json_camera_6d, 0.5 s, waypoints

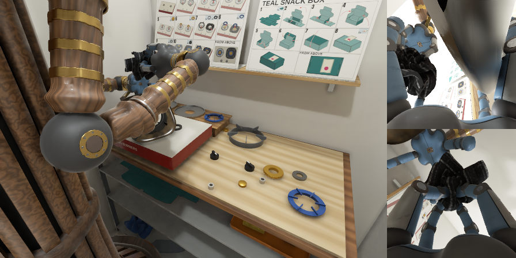R -183 -277 807, -69 -24 68, -27 -79 -55, 16, tips 0 -17 173, 18 3 175, -6 19 178, -23 -3 177. L -173 -205 900, 80 16 -58, -6 98 18, 195, tips 0 120 173, 121 0 173, 0 -120 173, -120 0 173. Base. Camera 1362, -1 -88 -47
{"right": {"position": [-0.183, -0.277, 0.807], "rotation": [-0.674, 0.560, -0.482, -0.266, -0.792, -0.549], "gripper": 0.016, "thumb": [0.000, -0.017, 0.173], "index": [0.018, 0.003, 0.175], "middle": [-0.006, 0.019, 0.178], "ring": [-0.023, -0.003, 0.177]}, "left": {"position": [-0.173, -0.205, 0.900], "rotation": [-0.592, 0.106, -0.799, -0.063, 0.982, 0.177], "gripper": 0.195, "thumb": [0.000, 0.120, 0.173], "index": [0.121, 0.000, 0.173], "middle": [0.000, -0.120, 0.173], "ring": [-0.120, 0.000, 0.173]}, "base": [0.000, 0.000, 0.000]}

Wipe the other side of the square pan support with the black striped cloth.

{"right": {"position": [-0.173, -0.275, 0.800], "rotation": [-0.674, 0.560, -0.482, -0.263, -0.792, -0.551], "gripper": 0.002, "thumb": [0.000, 0.010, 0.154], "index": [-0.025, 0.000, 0.137], "middle": [0.000, -0.028, 0.134], "ring": [0.026, 0.000, 0.136]}, "left": {"position": [-0.173, -0.206, 0.900], "rotation": [-0.591, 0.105, -0.799, -0.066, 0.982, 0.178], "gripper": 0.195, "thumb": [0.000, 0.119, 0.173], "index": [0.120, 0.000, 0.173], "middle": [0.000, -0.121, 0.173], "ring": [-0.120, 0.000, 0.173]}, "base": [0.000, 0.000, 0.000]}
